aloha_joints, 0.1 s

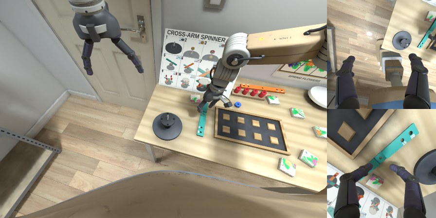R joints 96 25 -117 91 -65 4 41, 411 -235 67, 0 0 -100, -42 91 0, 40, tips 0 -29 146, 0 27 147. L joints 137 5 -117 87 -71 47 -101, 393 118 338, 0 0 -100, 0 -100 0, 126, tips 0 75 146, 0 -74 147. Torso joints 531. Base. Camera 90 -5 587, 54 -3 -84, -6 -100 0
[2.390, 0.082, -2.046, 1.515, -1.236, 0.819, -1.765, 1.00, 0.000, 0.075, 0.146, 0.000, -0.074, 0.147, 1.677, 0.443, -2.049, 1.595, -1.127, 0.069, 0.720, 0.32, 0.000, -0.029, 0.146, 0.000, 0.027, 0.147, 0.531, 0.000, 0.000, 0.000]

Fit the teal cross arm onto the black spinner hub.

[2.390, 0.082, -2.046, 1.515, -1.236, 0.819, -1.765, 1.00, 0.000, 0.075, 0.146, 0.000, -0.074, 0.147, 1.657, 0.447, -1.997, 1.523, -1.179, 0.080, 0.959, 0.36, 0.000, -0.031, 0.146, 0.000, 0.031, 0.147, 0.531, 0.000, 0.000, 0.000]
